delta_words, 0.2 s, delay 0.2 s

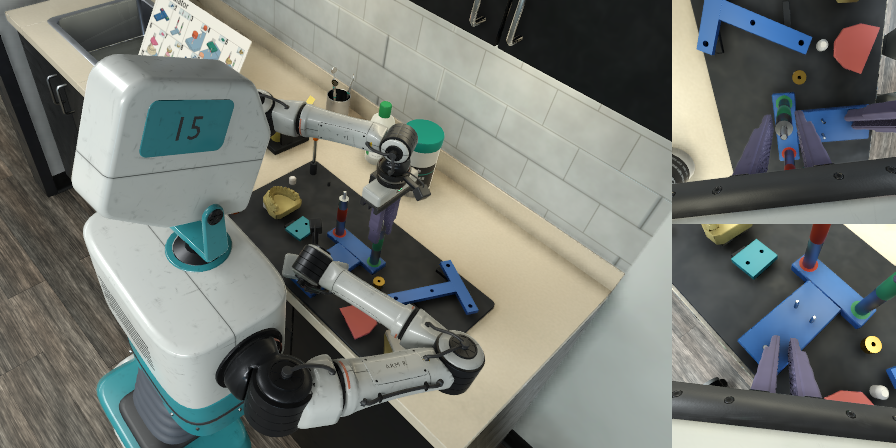R 50 1033 808, 8 83 55, 99 0 -15, 14. L 182 944 874, 0 100 1, -70 0 -72, 33. Base. Camera 1073, 6 73 69, 100 -9 0

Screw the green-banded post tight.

R down 8 tipnear 1 open 1 L down 1 away 1 ccw 49 B500500500
